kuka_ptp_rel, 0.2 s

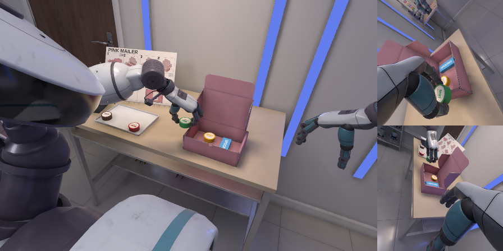R joints 81 71 -28 99 103 -83 -35, 676 -442 1007, -1 0 -100, 52 85 0, 110, tips 21 -8 153, 30 123 154, 6 123 155. L joints 104 43 -68 110 71 -64 -15, 749 45 926, 30 9 -95, -28 96 0, 45, tips 22 -23 153, 30 -90 154, 5 -88 154. Torso joints 352. Base. Camera 43 -249 1445, 76 30 -58, 39 -92 4

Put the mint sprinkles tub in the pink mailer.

R: PTP_REL {A1 -0.01, A2 -0.02, A3 -0.01, A4 -0.08, A5 0.00, A6 0.00, A7 -0.06}
R: GRIP(109.7)
L: PTP_REL {A1 0.82, A2 -5.18, A3 -1.27, A4 -1.91, A5 -2.96, A6 -0.91, A7 3.37}
L: GRIP(30.4)
